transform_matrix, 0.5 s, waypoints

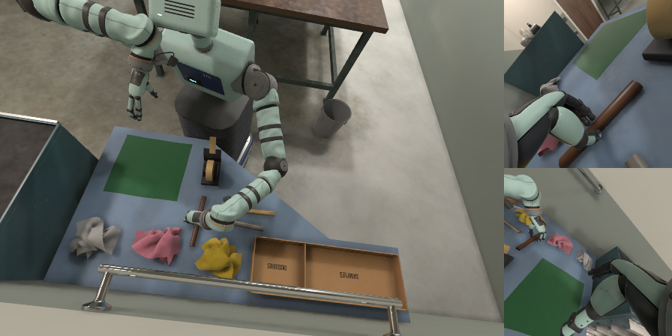R 402 -49 281, 0 0 -100, 100 0 0, 81, tips 13 -10 103, 18 89 104, 3 90 105. L 617 212 17, 0 0 -100, -22 98 0, 18, tips 13 -24 104, 18 -54 105, 3 -54 105. Base. Camera 752 379 875, -44 -7 -90, -37 92 11
right matrix: 0.000 1.000 -0.002 0.402 1.000 0.000 -0.001 -0.049 -0.001 -0.002 -1.000 0.281; gripper: 0.081; thumb: 0.013 -0.010 0.103; index: 0.018 0.089 0.104; middle: 0.003 0.090 0.105
left matrix: -0.976 -0.218 0.003 0.617 -0.218 0.976 -0.001 0.212 -0.003 -0.001 -1.000 0.017; gripper: 0.018; thumb: 0.013 -0.024 0.104; index: 0.018 -0.054 0.105; middle: 0.003 -0.054 0.105
base: 0.000 0.000 0.000

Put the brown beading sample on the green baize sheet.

right matrix: 0.000 1.000 -0.001 0.402 1.000 0.000 -0.001 -0.049 -0.001 -0.001 -1.000 0.281
left matrix: -0.976 -0.218 0.003 0.617 -0.218 0.976 -0.001 0.214 -0.003 -0.001 -1.000 0.011; gripper: 0.022; thumb: 0.013 -0.022 0.104; index: 0.018 -0.056 0.105; middle: 0.003 -0.056 0.105
